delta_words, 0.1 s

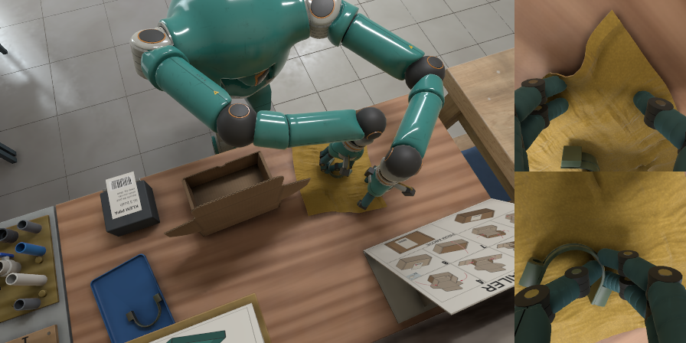R 225 845 339, -16 98 -7, -97 -15 18, 0, tips 0 -6 144, 12 5 146, -12 6 146. L 324 849 264, 0 100 1, -51 1 -86, 60, tips 0 39 145, 12 -38 147, -12 -38 147. Base. Camera 1646, 1 93 36, 100 -1 0

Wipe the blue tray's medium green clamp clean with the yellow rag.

R left 33 down 4 away 22 tipaway 0t500514493i500487494m500488495 L right 2 down 12 near 1 tipnear 1 tipleft 1 close 1t500500501i500500501m500501500 B500500500
